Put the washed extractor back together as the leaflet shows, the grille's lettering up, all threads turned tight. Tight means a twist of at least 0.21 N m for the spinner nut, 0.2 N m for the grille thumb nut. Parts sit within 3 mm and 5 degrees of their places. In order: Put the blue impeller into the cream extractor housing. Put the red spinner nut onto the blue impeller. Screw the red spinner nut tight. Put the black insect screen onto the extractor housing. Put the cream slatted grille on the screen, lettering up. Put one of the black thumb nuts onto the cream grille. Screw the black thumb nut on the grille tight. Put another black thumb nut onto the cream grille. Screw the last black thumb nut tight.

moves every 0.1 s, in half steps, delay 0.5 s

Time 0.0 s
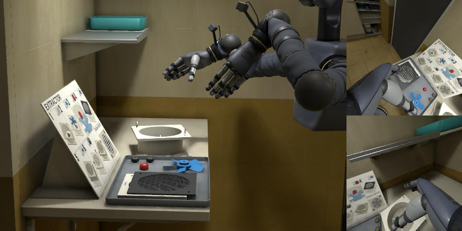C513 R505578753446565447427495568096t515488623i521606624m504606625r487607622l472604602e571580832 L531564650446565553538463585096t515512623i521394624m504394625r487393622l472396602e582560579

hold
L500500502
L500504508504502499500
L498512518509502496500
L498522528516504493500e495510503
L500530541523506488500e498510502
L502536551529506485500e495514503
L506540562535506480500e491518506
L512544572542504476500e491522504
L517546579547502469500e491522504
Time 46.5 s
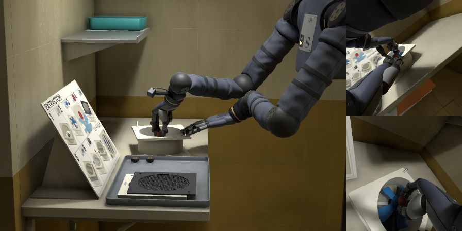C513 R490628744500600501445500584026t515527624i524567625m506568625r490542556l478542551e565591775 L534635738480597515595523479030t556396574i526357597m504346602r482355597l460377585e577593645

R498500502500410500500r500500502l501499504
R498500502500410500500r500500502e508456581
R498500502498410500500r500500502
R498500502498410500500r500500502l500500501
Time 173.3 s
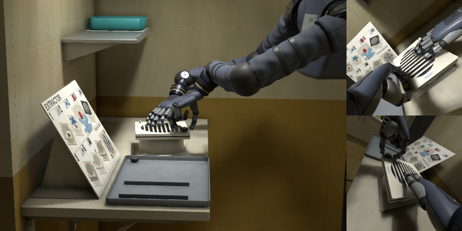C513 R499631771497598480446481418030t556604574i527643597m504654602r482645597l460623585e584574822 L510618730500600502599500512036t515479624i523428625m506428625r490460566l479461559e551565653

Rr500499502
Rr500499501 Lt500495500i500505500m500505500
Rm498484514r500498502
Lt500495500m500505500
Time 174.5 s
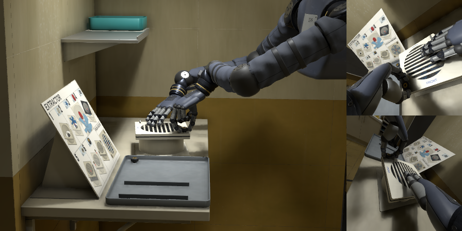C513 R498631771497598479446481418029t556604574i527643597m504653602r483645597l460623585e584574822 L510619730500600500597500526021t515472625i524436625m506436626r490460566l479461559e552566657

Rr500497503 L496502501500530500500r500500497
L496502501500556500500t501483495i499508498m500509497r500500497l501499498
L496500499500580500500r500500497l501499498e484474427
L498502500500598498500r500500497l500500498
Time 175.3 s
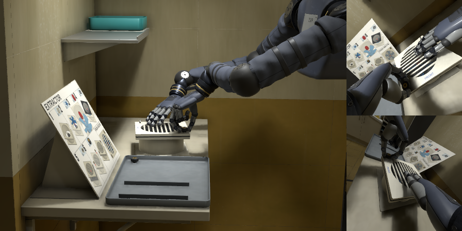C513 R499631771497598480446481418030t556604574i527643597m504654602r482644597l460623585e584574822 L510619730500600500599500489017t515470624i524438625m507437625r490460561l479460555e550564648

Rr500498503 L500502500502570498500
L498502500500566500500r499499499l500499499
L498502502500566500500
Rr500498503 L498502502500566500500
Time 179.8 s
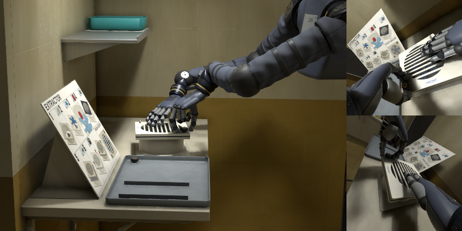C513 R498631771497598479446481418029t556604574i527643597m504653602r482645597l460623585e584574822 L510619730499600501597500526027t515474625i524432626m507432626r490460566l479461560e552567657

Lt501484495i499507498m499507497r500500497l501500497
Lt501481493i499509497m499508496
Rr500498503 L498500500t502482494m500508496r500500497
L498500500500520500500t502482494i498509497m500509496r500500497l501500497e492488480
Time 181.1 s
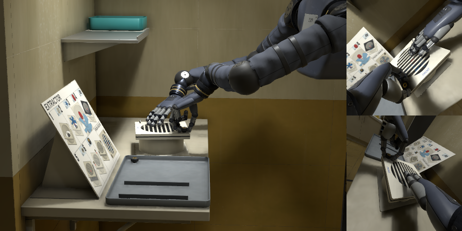C513 R498631771497598480446481418029t556604574i527643597m504653602r482645597l460623585e584574822 L510619730500600500594500467017t516469624i524437625m506437625r490460559l479461554e548560641

L498502502500566500500
L498500500500564500500
L498502502500568500500r500499499l500499499
Rr499497503 L500500502500576498500
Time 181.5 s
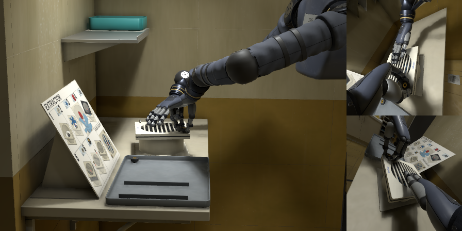C513 R498631771497598480446481418029t556604574i527643597m504653602r482645597l460623585e584574822 L510619730500600500555500416017t515469624i524437625m506437625r491459557l479460552e546551636

L500500502500580498500
L500502502502574500500
L502500502502566500500
L502500502500542500500
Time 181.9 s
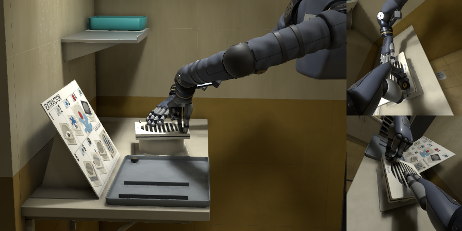C513 R498631771497598479446481418029t556604574i527643597m504653602r482645597l460623585e584574822 L510619730500600499509499400017t515469624i524437625m506437625r490459557l478459551e545552640

hold
Rm498485514
hold
L498500500500500500500
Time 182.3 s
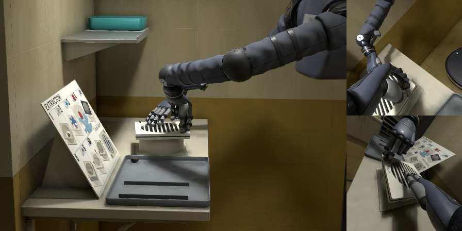C513 R498631771497598479446481418029t556604574i527643597m504653602r482645597l460623585e584574822 L510619730500600500456500410017t516469624i524438625m506438625r490458556l478458551e546554654

Rr500498503
hold
hold
L498500500500500500500
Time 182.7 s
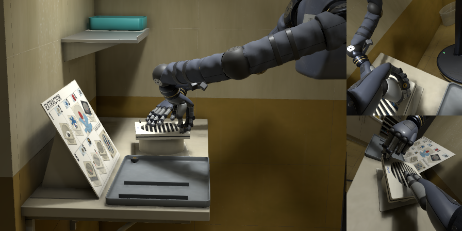C513 R498631771497598479446481418029t556604574i527643597m504653602r482645597l460623585e584574822 L510619730501600500445501416017t515470625i524438625m506438625r490458556l478458551e546554657

Rr500498502
hold
hold
Rr499497503
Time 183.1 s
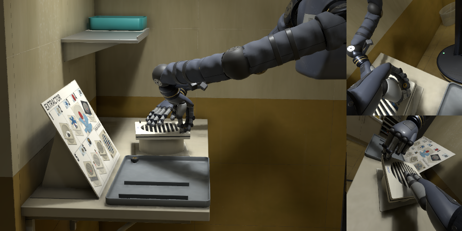C513 R498631771497598479446481418029t556604574i527643597m505653602r482645597l460623585e584574822 L510619730501600500445501416017t515470625i524438625m506438625r490458556l478458551e546554657

L500502502500498500500t500491498i499505499m500504499
L500502502500494502500t501500500i500501500m500501500
L500500500498484502500t500501500i500498500m500498500
L500496500498468502500t500502500i500497500m500497500
L498494500500448500500t501503500i500496500m500496500
L496496499500430500500t501507500i500492500m500492500r500501502l500501501e501494425
L496500499500420500500t501507499r500503503l501503503
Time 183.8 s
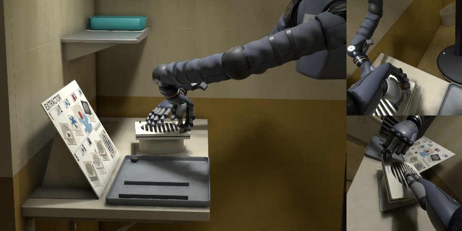C513 R498631771497598479446481418029t556604574i527643597m504653602r482645597l460623585e584574822 L510619730501600500447501415018t515471625i524438626m506437626r490458556l478458551e546554656

L498500500500422500500t500504500i500495500r500501506l501502505
L500500500500426500500r500501504e502492460
Rr500498503 L500500502502428500500r500500503l500500502e514526470
L500502502502426500500r500500502l500500503e527560485
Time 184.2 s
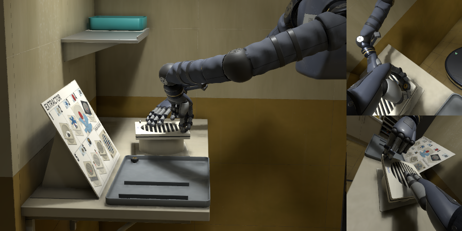C513 R498631771497598479446481418029t556604574i527643597m504653602r482645597l460623585e584574822 L510618730501600499480499402027t515475625i524433626m506433626r490458556l478458551e546554645

L498502502500420500500r500500502
Rr500499501 L496502501500414500500r500500502l500500503
Rr500498502 L494500501500410500500r500500502
L496502501500408500500r500500502
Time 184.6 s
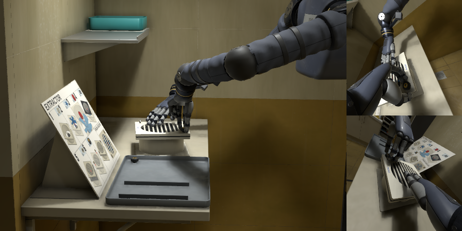C513 R499631771497598479446481418029t556604574i527643597m504653602r482645597l460623585e584574822 L510618730500600500534500406036t516479625i524428625m506428626r490460562l479461556e547554635

Rr500498502 L496502501498408500500r500500502e508526563
L498504502498408500500e504514574
Rr500497502 L496506499498416500500e498498573
L498510500496430499500
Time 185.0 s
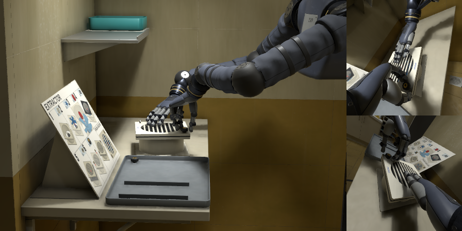C513 R499631771497598480446481418029t556604574i527643597m504653602r482645597l460623585e584574822 L510618730501600501582500443036t515479625i524428625m506428626r490460564l478461559e552565638

L498508500496452499500e503500547
L500506500498478500500
Rr500499502
hold
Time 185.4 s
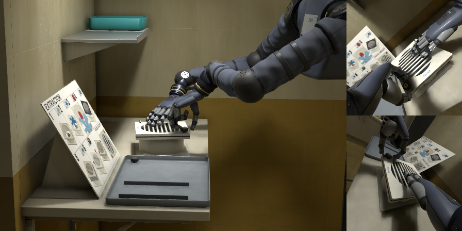C513 R499631771497598479446481418029t556604574i527643597m504653602r482645597l460623585e584574822 L510618730500600502600500505036t515479625i524428625m506428626r490460566l478461559e553569651

hold
Rr500497503 Lt500493500i500505500m500506500
hold
Lt499493500i500506500
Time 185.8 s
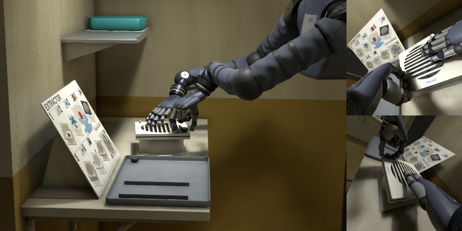C513 R498631771497598479446481418029t556604574i527643597m504653602r482645597l460623585e584574822 L510619730499600501597500526036t515479625i524428625m506428626r490460566l478461559e553569657

Rr500497504 Lt499494500i500506500m500506500
Rr501496504 Lt500494500i500506500m500506500
Rr501497504 Lt500494500i500501500m500506500
Rr500497503 Lt500496499i499503499m500501499
Lt501488496i499507498m500505497r500499499l501500499
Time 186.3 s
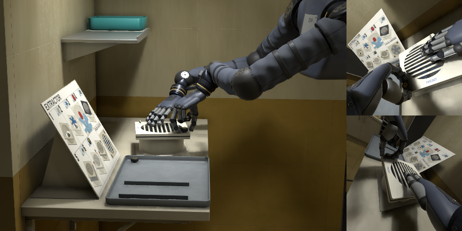C513 R498631771497598479446481418029t556604574i527643597m504653602r482645597l460623585e584574822 L510619730499600501597500526026t516473625i524432626m506433626r490460566l478461559e553569657

Lt502479492i498512496m500509495r500500497l501500497
Lt503474490i498514496m500512495
L496500501500514500500r500500497
Rr500497504 L496500501500538500500i498514496r500500497l501500498
